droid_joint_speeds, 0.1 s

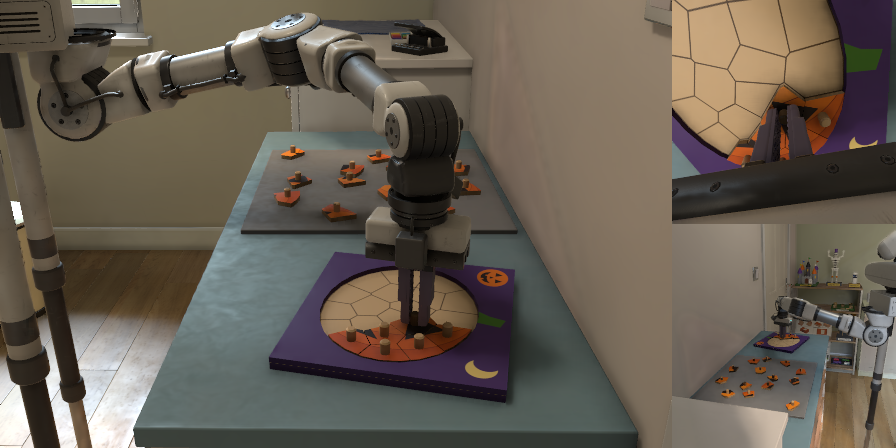R joints 18 105 103 72 72 83 -143, 618 -495 814, 0 0 -100, 83 -56 0, 10. Torso joints 506. Base. Camera 342 -1174 1229, 24 89 -38, 96 -26 -1

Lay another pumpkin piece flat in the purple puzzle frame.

[0.01, -0.02, 0.00, -0.02, 0.01, 0.00, 0.06, 1.00, 0.000, 0.000, 0.000, 0.00]
